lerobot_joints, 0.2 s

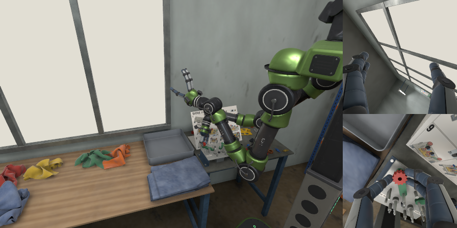R joints -24 30 61 40 -89 92, 572 75 108, 0 -1 -100, 37 -93 1, 25, tips 0 -23 145, 12 18 146, -12 19 147. L joints 13 0 144 1 -55 0, 561 327 630, 77 16 62, 60 13 -79, 126, tips 0 75 145, 12 -74 147, -12 -74 147. Torso joints 729. Base. Camera -204 917 924, 73 -52 -45, -58 -81 -1
{"right_j1.pos": -24.1, "right_j2.pos": 30.1, "right_j3.pos": 60.7, "right_j4.pos": 39.6, "right_j5.pos": -89.1, "right_j6.pos": 92.1, "right_grip.pos": 20, "right_thumb_x.pos": 0.0, "right_thumb_y.pos": -22.9, "right_thumb_z.pos": 145.0, "right_index_x.pos": 11.5, "right_index_y.pos": 18.4, "right_index_z.pos": 146.4, "right_middle_x.pos": -11.5, "right_middle_y.pos": 19.3, "right_middle_z.pos": 146.7, "left_j1.pos": 12.6, "left_j2.pos": -0.4, "left_j3.pos": 144.0, "left_j4.pos": 0.7, "left_j5.pos": -55.5, "left_j6.pos": -0.4, "left_grip.pos": 100, "left_thumb_x.pos": 0.0, "left_thumb_y.pos": 75.2, "left_thumb_z.pos": 145.4, "left_index_x.pos": 11.5, "left_index_y.pos": -74.0, "left_index_z.pos": 146.6, "left_middle_x.pos": -11.5, "left_middle_y.pos": -74.0, "left_middle_z.pos": 146.6, "t1.pos": 729.1, "forward.pos": 0.0, "left.pos": 0.0, "turn_left.pos": 0.0}

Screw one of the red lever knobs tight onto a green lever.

{"right_j1.pos": -25.7, "right_j2.pos": 22.1, "right_j3.pos": 73.4, "right_j4.pos": 31.3, "right_j5.pos": -69.5, "right_j6.pos": 126.6, "right_grip.pos": 6, "right_thumb_x.pos": 0.0, "right_thumb_y.pos": -8.9, "right_thumb_z.pos": 140.0, "right_index_x.pos": 11.5, "right_index_y.pos": 7.4, "right_index_z.pos": 142.4, "right_middle_x.pos": -11.5, "right_middle_y.pos": 5.2, "right_middle_z.pos": 141.6, "left_j1.pos": 12.6, "left_j2.pos": -0.4, "left_j3.pos": 144.0, "left_j4.pos": 0.7, "left_j5.pos": -55.5, "left_j6.pos": -0.5, "left_grip.pos": 100, "left_thumb_x.pos": 0.0, "left_thumb_y.pos": 75.2, "left_thumb_z.pos": 145.4, "left_index_x.pos": 11.5, "left_index_y.pos": -74.1, "left_index_z.pos": 146.5, "left_middle_x.pos": -11.5, "left_middle_y.pos": -74.1, "left_middle_z.pos": 146.5, "t1.pos": 729.1, "forward.pos": 0.0, "left.pos": 0.1, "turn_left.pos": 0.0}
